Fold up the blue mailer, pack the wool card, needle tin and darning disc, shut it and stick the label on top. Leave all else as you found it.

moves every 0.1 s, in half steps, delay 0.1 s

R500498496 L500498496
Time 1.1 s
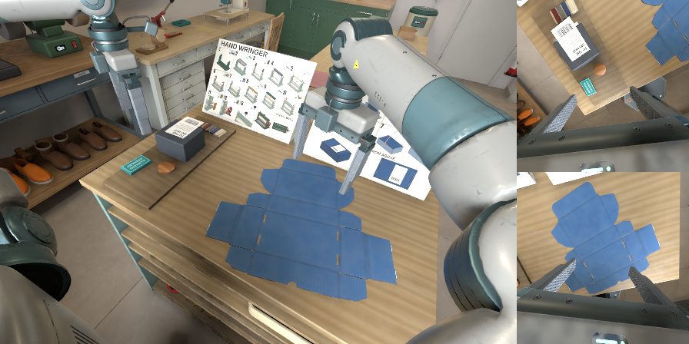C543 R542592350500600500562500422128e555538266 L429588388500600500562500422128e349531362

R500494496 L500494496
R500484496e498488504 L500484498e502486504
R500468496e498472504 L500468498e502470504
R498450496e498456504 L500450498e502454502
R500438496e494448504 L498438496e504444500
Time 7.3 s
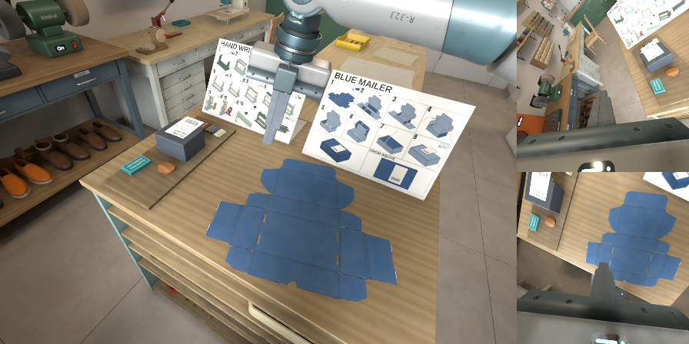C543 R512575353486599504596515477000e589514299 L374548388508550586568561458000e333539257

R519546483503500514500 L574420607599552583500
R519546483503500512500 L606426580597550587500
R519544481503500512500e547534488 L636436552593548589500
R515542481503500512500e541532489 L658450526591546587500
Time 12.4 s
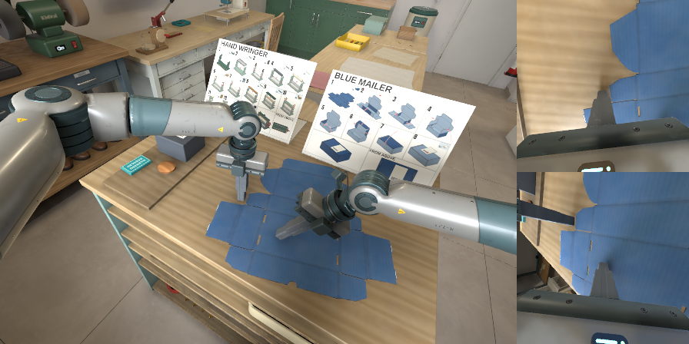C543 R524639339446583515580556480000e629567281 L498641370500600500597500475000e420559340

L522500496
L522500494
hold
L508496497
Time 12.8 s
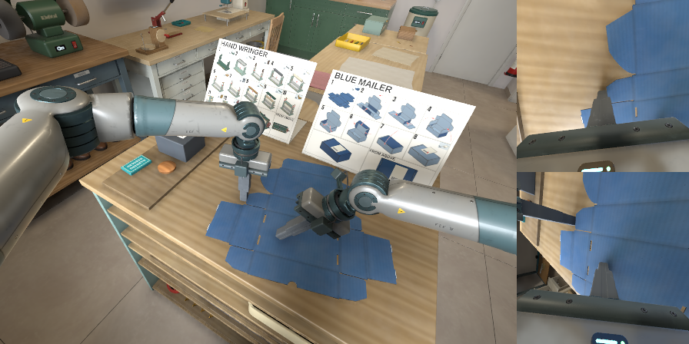C543 R524639339446583515580556480000e629567281 L501641370500600500597500475000e422559340

L508490497
L510480497
L512468495500500494500
L520456494497500490500
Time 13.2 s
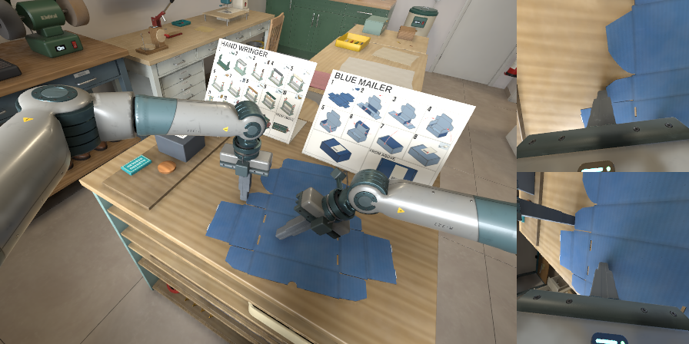C543 R524639339446583514580556480000e629567281 L501640370499600501597501475000e423558340

L531448492497500488500
L549444486497500488500e516474503
L571446480497500490500
L590464475497502488500
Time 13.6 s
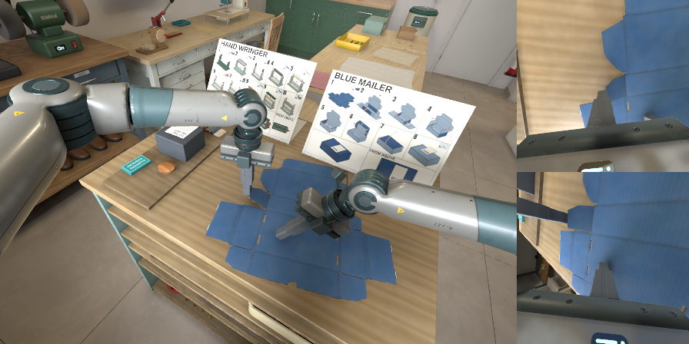C543 R524639339446583515580556480000e629567281 L504632369503600500597497476000e422555340

L600492474497502488500
L592516477497500488500
L583538480497500488500
L563558483
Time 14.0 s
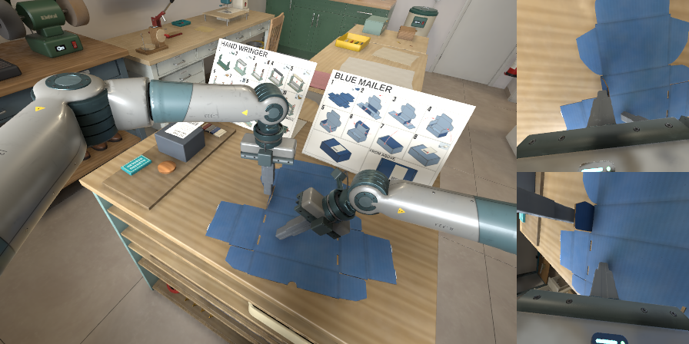C543 R524639339446583515580556480000e629567281 L519628365509600498596490475000e432554341

L543564489500500494500
L523552492
L505528492500500496500
L477498468497500488500
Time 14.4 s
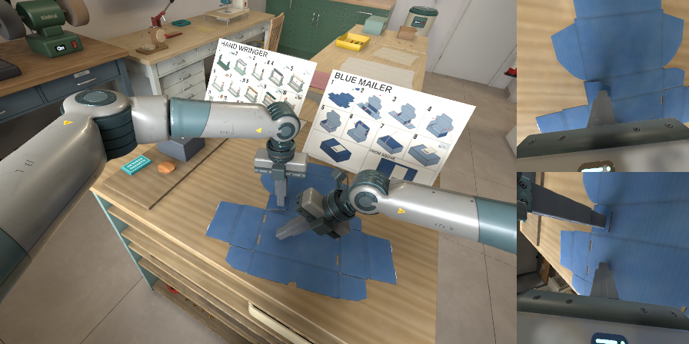C543 R524639339445583515580556480000e629566281 L528638363513599497596487475000e438561341

L449478438494500480500
L417474418497500488500
L401480411500500500500e393478490
Re494504506 L393490408503500514500
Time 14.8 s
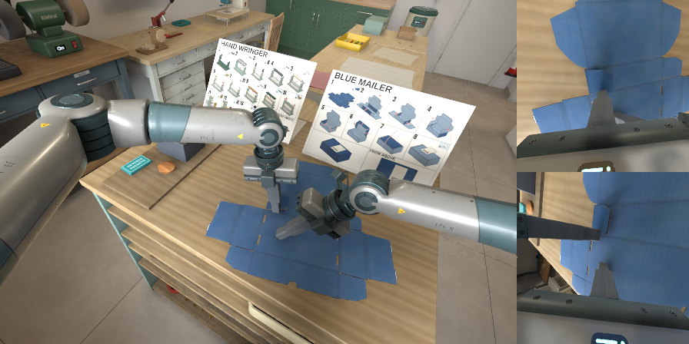C543 R524639339445583515580556480000e629566281 L522636355520598496595479476000e425562340

L389496410504500520500
L387498410504500522500
L387498412504500522500
L397504420502500520500
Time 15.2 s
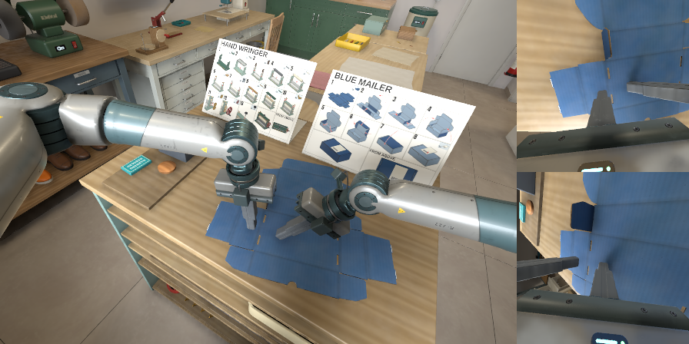C543 R524639339446583515580556480000e629566281 L504635340512599499596488475000e411557338

L413510433501500518500
L440526448501500514500
L463538465501500510500
L483534481
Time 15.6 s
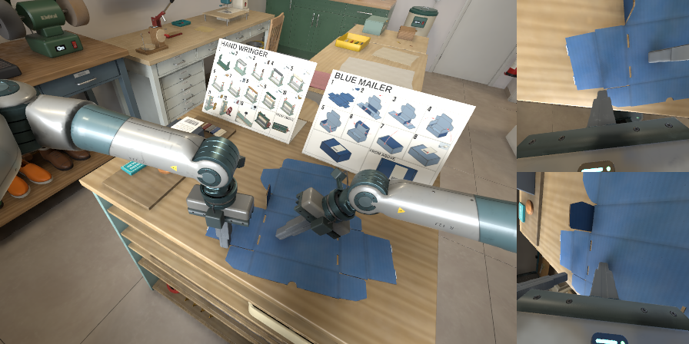C543 R524639339446583515580556480000e629566281 L489636328503600501597498475000e404556336

hold
hold
hold
L510500495
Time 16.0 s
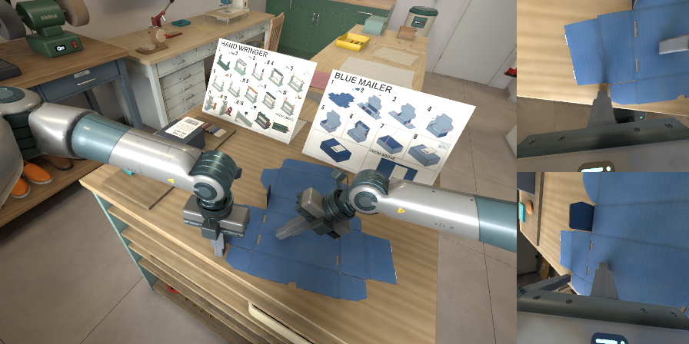C543 R524639339446583515580556480000e629566281 L487641326500600501597500475000e404558336

L519500492
L522500494
L516500497
L508496499
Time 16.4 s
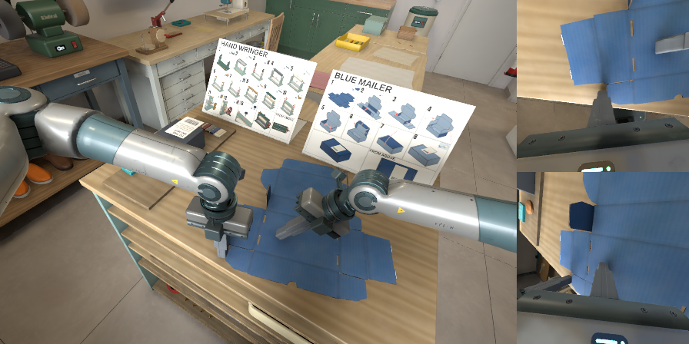C543 R524639339446583515580556480000e629566281 L489641325500600501597500475000e406558337

L508490499
L510480499
L512470499498502494500
L520458496497502490500
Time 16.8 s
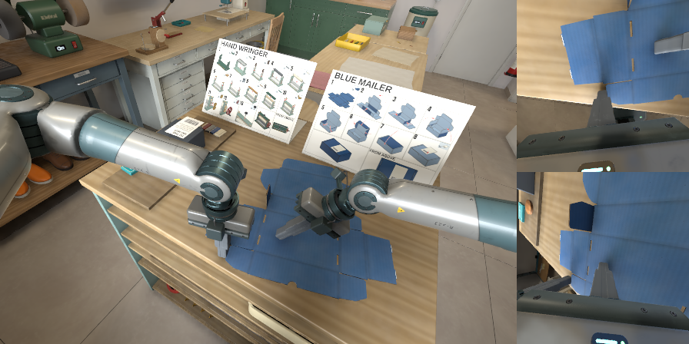C543 R524639339446583514580556480000e629566281 L489639325499600501597501475000e407558337

L532448494497500486500e496472500
L551442488
L571446482497500488500
L591464479497500488500
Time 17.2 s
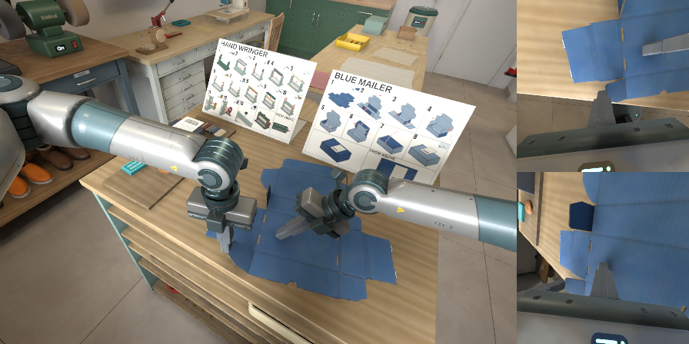C543 R524639339446583514581556480000e629565281 L492631324503600500597497475000e407553337

L600490476497500486500
L594516477497500486500
L583538478497500486500
L563558483
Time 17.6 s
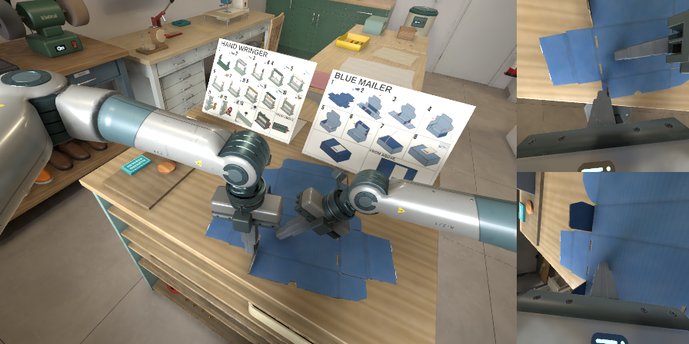C543 R524639339446583515580556480000e628565281 L508628320509600498596490475000e418553339

L543566487e538546503
L523552492
L510528495500494498500
L497500482494466498500
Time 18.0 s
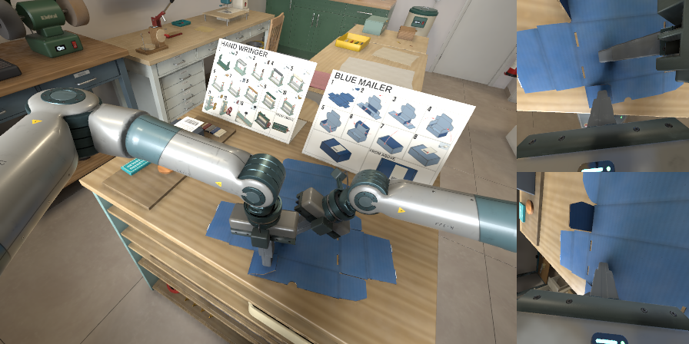C543 R524639339446583515580556480000e629566281 L516638318513599497596487476000e426560340

L485484467488432497500
L476476454484404497500
L470474452480392498500e465508495
L461476459478388496500e445508492
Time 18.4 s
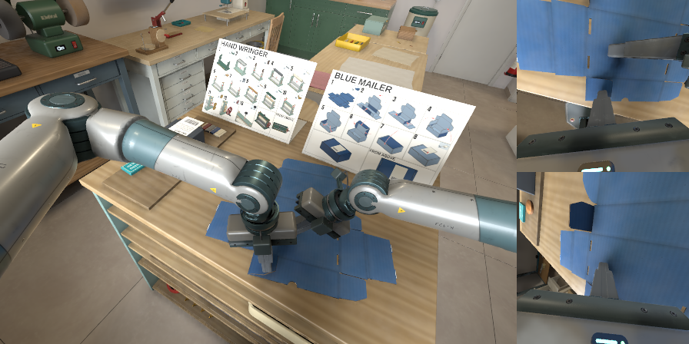C543 R524639339446583515580556480000e629566281 L515637314515599497599485506000e424562340

L453482468476388496500
L452490480480390504500
L457496491485394513500
L466504503492398531500
